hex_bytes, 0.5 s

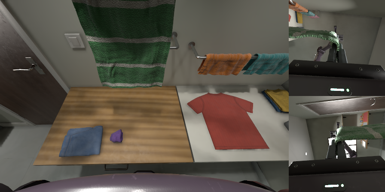R 59 -2 356, -98 0 21, 0 100 0, 3. L -169 -3 356, 98 0 20, 0 -100 0, 3. Base. Head 0 52. Camera 1551, 0 79 61, 100 0 0

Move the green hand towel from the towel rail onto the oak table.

78499376E800800800FFF75C676858800800800FFF800800800800800
